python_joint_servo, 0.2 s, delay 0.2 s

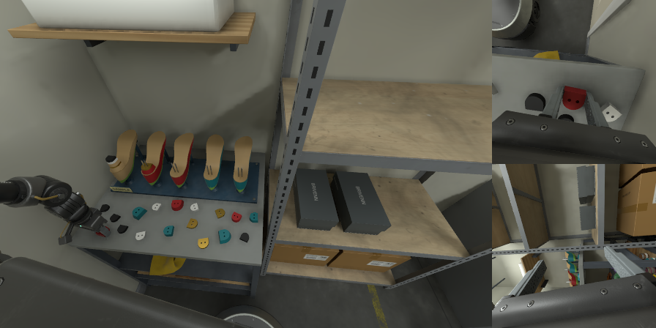R joints -47 1 -11 63 13 79 -91, 75 -215 -26, 99 9 10, 11 -11 -99, 110. L joints 67 78 -121 81 -36 3 96, 302 655 12, 0 0 -100, -1 100 0, 39. Torso joints 852. Base. Camera 127 18 748, 67 16 -73, 23 -97 0
right.servo_j([-0.818, 0.024, -0.194, 1.102, 0.234, 1.385, -1.595])
right.gripper.move(0.110)
left.servo_j([1.176, 1.360, -2.115, 1.406, -0.637, 0.052, 1.673])
left.gripper.move(0.039)
torso.move(0.852)
base.move(0.000, 0.000, 0.000)

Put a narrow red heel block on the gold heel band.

right.servo_j([-0.818, 0.024, -0.193, 1.100, 0.233, 1.387, -1.594])
left.servo_j([1.334, 1.484, -2.048, 1.540, -0.858, -0.001, 1.441])
left.gripper.move(0.036)
